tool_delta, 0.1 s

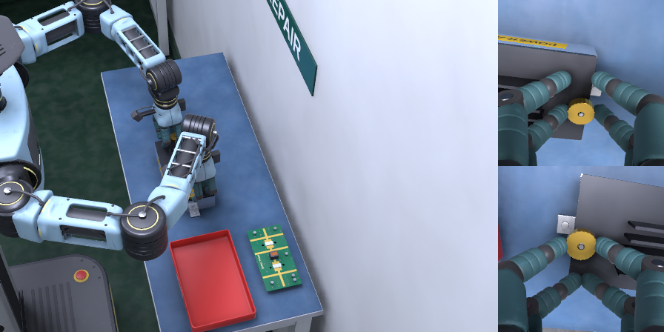R -75 1483 1162, 0 100 0, -42 0 91, 21, tips 19 -18 131, 19 19 131, -19 7 127, -19 -7 127. L -163 1484 1335, 0 100 0, -39 0 92, 18, tips 19 17 131, 19 -17 131, -19 -19 132, -19 19 132. Base. Camera 2349, 2 77 64, 100 -3 0

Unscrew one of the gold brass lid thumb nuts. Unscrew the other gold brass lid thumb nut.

R501497500500500517485t500504499i500494498m500499500r500501500 L500503501500500517513t500508500i500491500m500500498r500499497 B500500500
